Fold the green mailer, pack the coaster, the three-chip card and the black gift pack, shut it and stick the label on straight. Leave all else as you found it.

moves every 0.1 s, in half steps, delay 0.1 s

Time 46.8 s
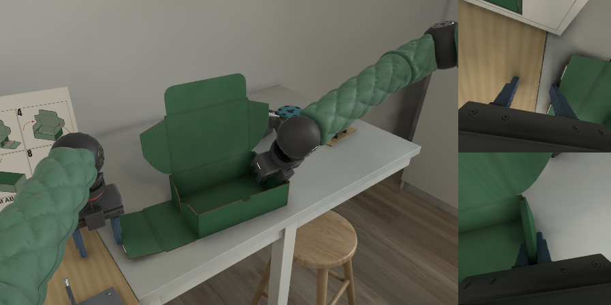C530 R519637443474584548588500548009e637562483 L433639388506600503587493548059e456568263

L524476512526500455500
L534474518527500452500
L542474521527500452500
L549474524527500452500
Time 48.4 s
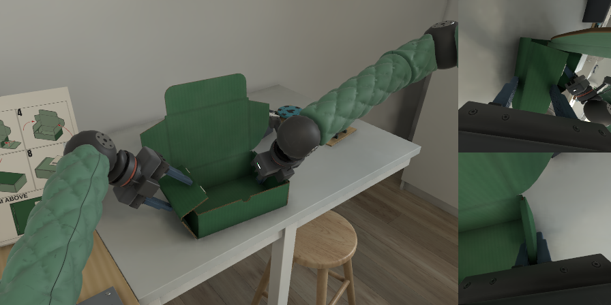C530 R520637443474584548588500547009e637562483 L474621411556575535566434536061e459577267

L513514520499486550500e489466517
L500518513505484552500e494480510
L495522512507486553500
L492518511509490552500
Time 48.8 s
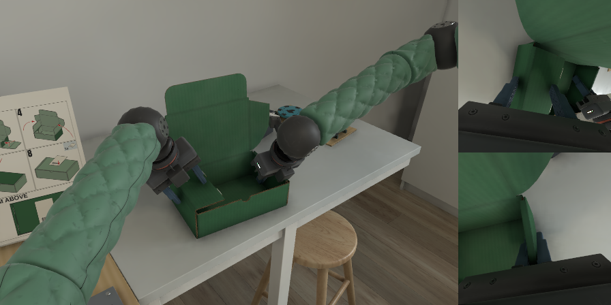C530 R520637443474584548588500547009e637562483 L477624416520590540581462544060e457571268

L489518510510490553500
L484518508512492553500
L481516508512496548500
L486510503510498536500
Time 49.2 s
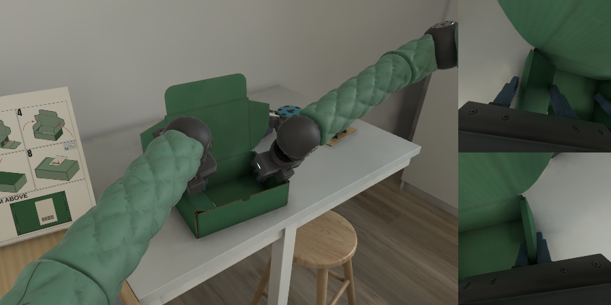C530 R520637443474584549588500547009e637562483 L473629418479585548588494547061e457572269

L493506499505498518500
hold
hold
hold
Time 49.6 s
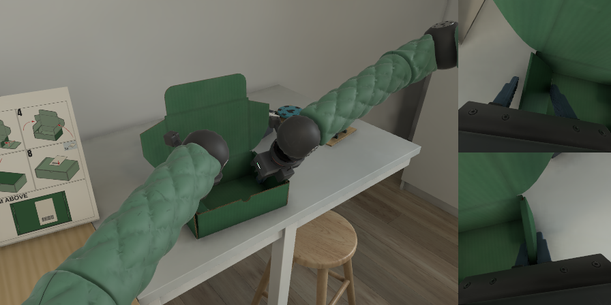C530 R519637443474584548588500548009e637562483 L472630418473582550588500548060e458573268

R503498501500500500500
hold
hold
hold
R504496498500500500500
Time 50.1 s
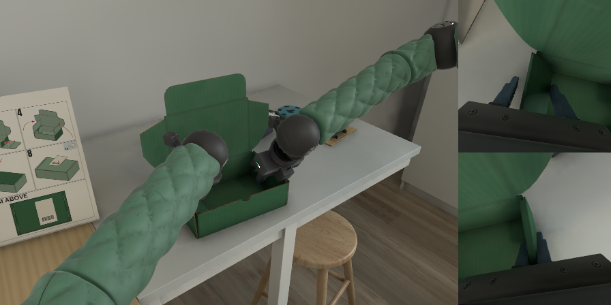C530 R519636443474584548588500548009e637562483 L472630418473582550588500548060e458573268

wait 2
R503498501 L503498501
hold
R503498501501500502540 L500498500501500502460
R503496501501500502540 L496498497501500502460
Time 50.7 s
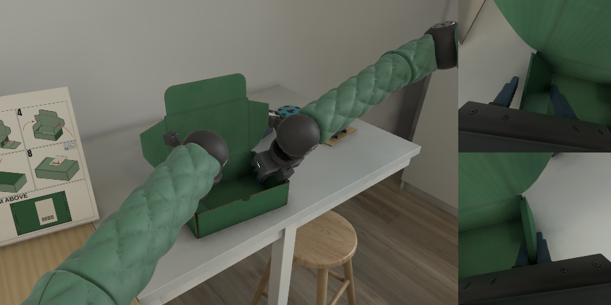C530 R519636443474584547588500548009e638562483 L472630418473582550588500548061e458573268

R502496499502500499540 L493498495500500500460
R503498501502500499540 L492498493498500501462
R502500499500500500540 L495500494
R503500501501500502540
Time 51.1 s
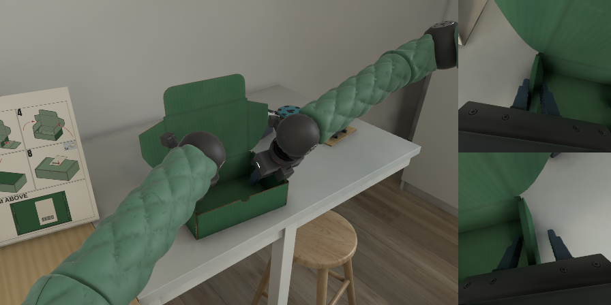C530 R519636443475584547588500548071e637562483 L470630417473582550588500548017e458573267

R505488497504500503539 L500502500
R511470487500500500500 L503504501
R515444476491498496500e500478504 L503512501
R521418466482500491500e502460508 L503524501
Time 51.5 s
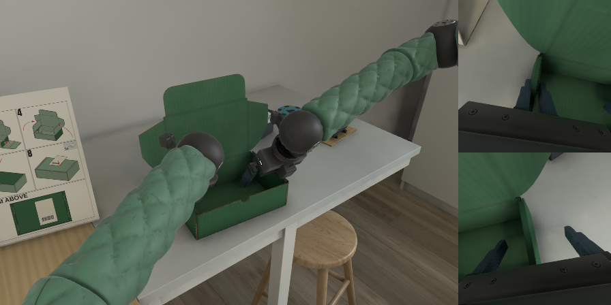C530 R521630440475586545588500548110e638559484 L470630417472582550588500548014e458573266

R533408469478500489500 L503534501
R550414478480500488500 L505540502
R571438506485500492500 L507532501500500500496
R594470537491500496500e600482522 L507528501500500500496
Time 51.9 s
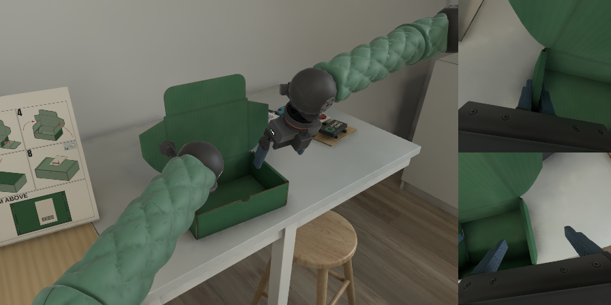C530 R531613436482592534588500548110e647552487 L469635417472582550588500548011e458575267

R611490557e623488519 L507530501499500498504
R613498560497500499500e628490512 L506536503
R612500559496500497500 L505540502
R610500559 L504542503504500503500
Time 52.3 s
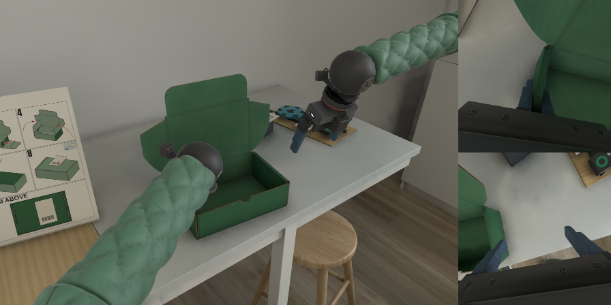C530 R556612449482593531588500548110e676548490 L470637417474584548588500548010e458576268

R610500562e635488490 L504542503
R604500565499500498500e631486483 L502542504
R590502577495500496500e615488478
R570506594493502495500e597488478
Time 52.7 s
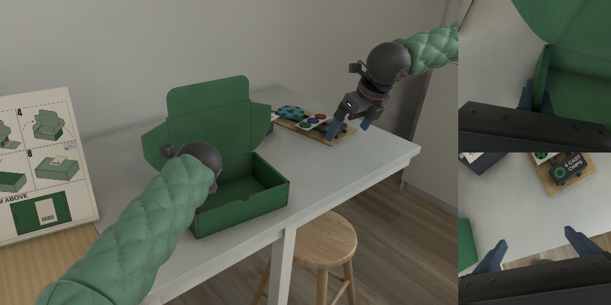C530 R581613467484595528588500548110e706546486 L470637416474585546588501547010e458576268

R533508607489502492500e553488488
R493510612484500490500
R463512614483500489500
R448512611484500490500
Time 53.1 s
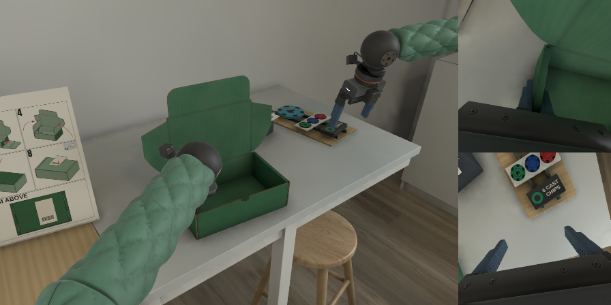C530 R580616489490598518588500548110e709544486 L470637416475585546588500547009e458576268

R442510605485500492500e423504518
R439512607486500491500e412508517
R440514604489500492500e408508514
R438518605491500496500
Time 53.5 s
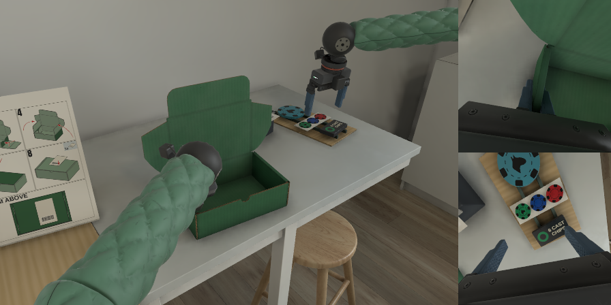C530 R565620516497600505588500548110e692546489 L470637416475585546588500547009e458575268

R440516604494500497500
R445516597495500496500
R455514578495500496500e405514500 L503534505
R465508557e427508498 L503524505
